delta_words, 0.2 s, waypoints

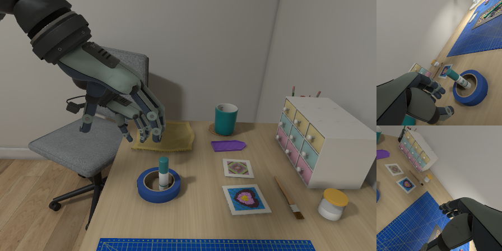R -84 173 303, 0 100 0, 100 0 3, 81, tips 13 -10 103, 18 89 104, 3 90 105, -11 90 102. L -121 353 564, 24 97 -8, -92 26 30, 26, tips 13 -20 105, 18 -59 106, 4 -59 106, -11 -58 102. Camera 1208, 2 48 88, 100 -5 0

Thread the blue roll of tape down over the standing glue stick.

R right 1 down 1 L up 2 away 2 tipaway 0 open 1t500500500i500500500m500500500r500500500
